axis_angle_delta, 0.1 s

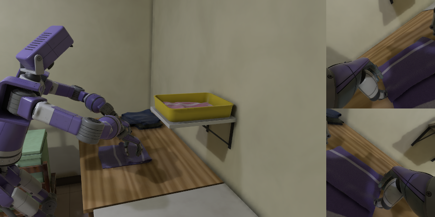R 563 -88 63, 0 -1 -100, 100 0 0, 34, tips 15 23 125, 21 71 125, 4 71 125, -13 72 122. L 561 148 62, 0 0 -100, -100 -1 0, 34, tips 15 -22 125, 21 -72 126, 4 -71 125, -13 -72 122. Base. Camera 270 -1297 731, 34 89 -30, 94 -35 4

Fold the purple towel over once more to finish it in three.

right position: -2.8 -0.1 1.0; rotation: -0.22 0.97 0.08 0.1; gripper: 3.8; thumb: 0.0 -0.3 0.0; index: 0.0 0.2 0.0; middle: 0.0 0.3 0.0; ring: 0.0 0.1 0.0
left position: -2.8 -0.1 1.0; gripper: 3.8; thumb: 0.0 0.1 0.0; index: 0.0 -0.1 0.0; middle: 0.0 -0.1 0.0; ring: 0.0 -0.3 0.0
base: 0.0 0.0 0.0
